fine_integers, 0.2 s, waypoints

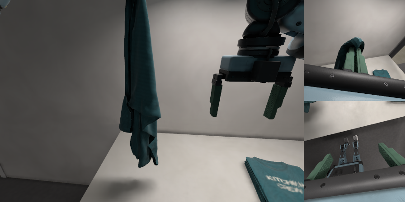R 400 -166 1355, 0 0 -100, 0 -100 0, 110. L 580 106 1670, 89 -38 -27, -39 -92 0, 4. Base. Head 6 20. Camera 110 10 1480, 93 9 -34, 10 -99 0
39981,-16621,135526,31407,16,59,11000,57986,10607,166955,22786,-4617,17328,372,0,0,0,1011,3496

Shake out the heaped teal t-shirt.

39918,-16663,135564,31411,15,73,11000,57915,10557,167002,22760,-4628,17348,0,5,-3,-1,1006,3508
